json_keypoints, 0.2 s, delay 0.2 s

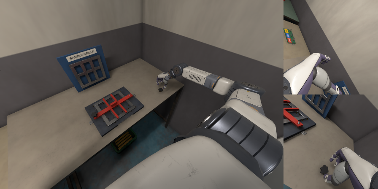R 514 -537 71, 0 1 -100, 99 11 0, 29, tips 15 16 125, 15 77 126, 7 44 74, -10 40 66, -22 39 59. L 572 182 463, 85 -51 -10, -49 -85 20, 96, tips 15 12 123, 21 -106 124, 4 -106 125, -13 -107 122, -28 -104 102. Base. Head -37 48. Camera 113 -48 645, 54 -40 -74, -60 -80 0
{"right": {"points": [514.8, -538.3, 191.5, 489.7, -540.1, 71.6, 538.6, -534.5, 71.4], "thumb": [14.5, 16.1, 124.6], "index": [15.5, 77.0, 125.7], "middle": [6.6, 43.6, 73.7], "ring": [-9.7, 40.1, 65.9], "little": [-21.7, 38.9, 59.3]}, "left": {"points": [469.8, 243.5, 474.9, 544.1, 132.8, 474.0, 600.4, 231.6, 451.0], "thumb": [15.0, 12.0, 123.1], "index": [21.1, -105.7, 124.2], "middle": [4.0, -106.2, 125.3], "ring": [-12.6, -106.9, 121.5], "little": [-28.1, -104.4, 102.2]}, "base": [0.0, 0.0, 0.000], "head": [-0.641, 0.836]}

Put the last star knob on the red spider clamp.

{"right": {"points": [514.2, -540.3, 171.9, 488.9, -542.7, 52.0, 538.2, -536.9, 51.8], "thumb": [14.3, 16.0, 124.7], "index": [15.4, 77.1, 125.7], "middle": [6.6, 43.7, 73.5], "ring": [-9.8, 40.0, 65.6], "little": [-21.5, 38.9, 59.3]}, "left": {"points": [469.8, 243.8, 474.9, 544.1, 133.2, 474.1, 600.4, 232.0, 451.0]}, "base": [-0.2, 0.0, 0.000], "head": [-0.639, 0.836]}
